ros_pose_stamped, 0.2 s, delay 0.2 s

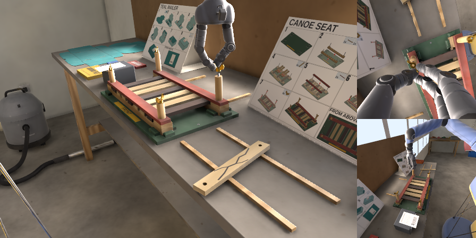R 783 -216 986, -6 -2 -100, -91 40 5, 0, tips 0 -6 175, 15 8 178, -15 4 177. Base. Camera 256 -958 1244, 42 80 -43, 86 -50 -8
pose: {position: {x: 0.7833, y: -0.2161, z: 0.9860}, orientation: {x: 0.546, y: -0.837, z: -0.011, w: 0.031}}
gripper: {position: 0.0000}
thumb: {thumb_x: 0.0000, thumb_y: -0.0061, thumb_z: 0.1754}
index: {index_x: 0.0152, index_y: 0.0075, index_z: 0.1777}
middle: {middle_x: -0.0152, middle_y: 0.0037, middle_z: 0.1766}
base: {forward: 0.0000, left: 0.0000, turn_left: 0.000}

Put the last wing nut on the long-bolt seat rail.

pose: {position: {x: 0.7834, y: -0.2161, z: 0.9746}, orientation: {x: 0.546, y: -0.837, z: -0.014, w: 0.034}}
gripper: {position: 0.0002}
thumb: {thumb_x: 0.0000, thumb_y: 0.0089, thumb_z: 0.1671}
index: {index_x: 0.0152, index_y: -0.0082, index_z: 0.1705}
middle: {middle_x: -0.0152, middle_y: -0.0065, middle_z: 0.1717}
base: {forward: 0.0000, left: 0.0001, turn_left: 0.000}
